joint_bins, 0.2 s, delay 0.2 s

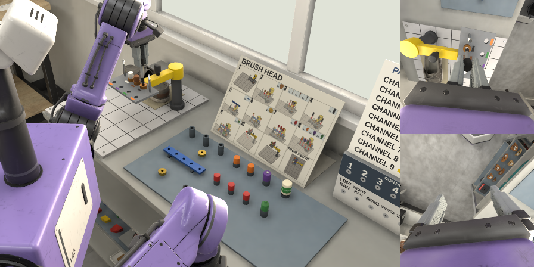R joints 150 52 57 121 -17 -109 93, 380 -189 333, 0 0 -100, 0 100 0, 94. L joints 155 24 -87 87 50 -83 62, 158 714 294, 0 0 -100, -72 -70 0, 18. Torso joints 747. Base. Camera 398 -591 1001, -3 79 -61, 100 3 0

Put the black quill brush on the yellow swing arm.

128 128 128 128 128 128 128 255 127 129 129 129 128 131 126 1 128 128 128 128
